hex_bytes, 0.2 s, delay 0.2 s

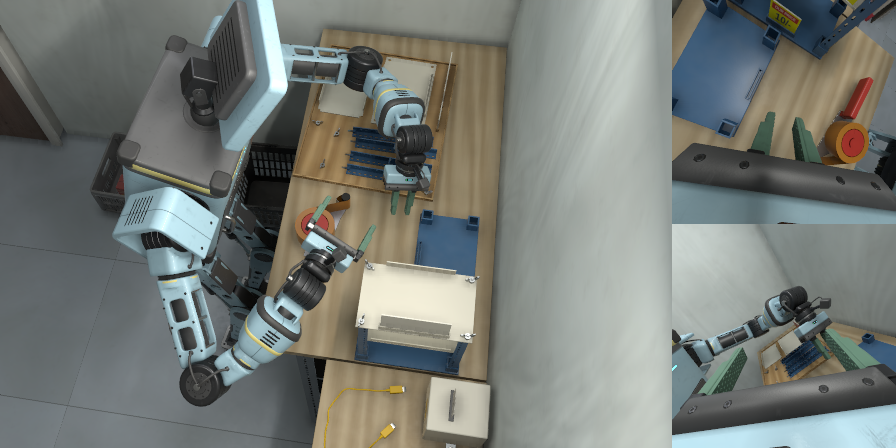R -1 1433 766, 46 7 88, 83 31 -46, 110. L 132 1625 887, -12 89 -44, -98 -16 -6, 26. Base. Camera 1778, -2 89 46, 100 2 0

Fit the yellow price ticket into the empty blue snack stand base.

8008008008008008000008196AC96584C78E90CC42800800800
